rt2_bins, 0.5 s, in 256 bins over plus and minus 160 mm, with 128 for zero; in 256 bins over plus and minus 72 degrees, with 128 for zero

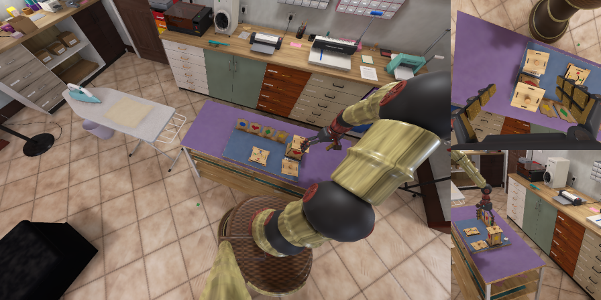R 444 -322 260, -1 0 -100, 0 100 0, 132. Base. Head 0 62. Camera 39 188 1023, 47 0 -88, 0 -100 0

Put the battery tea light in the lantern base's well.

0 214 112 103 128 128 132 107 128 128 128 128 128
